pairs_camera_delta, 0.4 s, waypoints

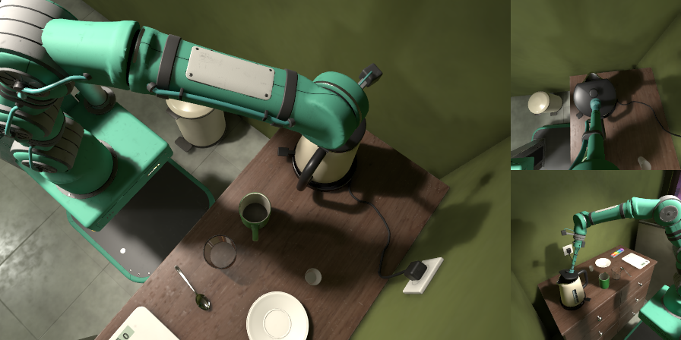R 173 -84 786, 23 -1 97, 81 55 -19, 0. Camera 952, 0 -33 -95

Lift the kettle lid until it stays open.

position x=-5 y=+2 z=-12 rotation rx=+13.4 ry=+9.3 rz=-2.6
